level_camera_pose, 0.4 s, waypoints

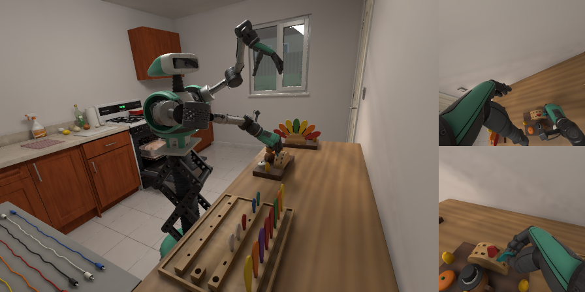R 261 381 983, 31 87 38, 82 -5 -57, 0, tips 14 38 124, 24 53 124, 4 54 125, -10 43 56, -22 42 51. L 222 8 1006, 0 100 0, -97 0 24, 96, tips 15 12 123, 21 -106 124, 4 -106 125, -13 -107 122, -28 -104 102. Base. Camera 1402, -3 33 94, 100 8 0
R565595496531587538582495443000t500500500i500500500m500500500r500500500l500500500 L555502502500600500403500524096t500500500i500500500m500500500r500500500l500500500 B500500500

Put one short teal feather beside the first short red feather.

R566597497531587538582495443000t500524489i497488496m501487493r500499500
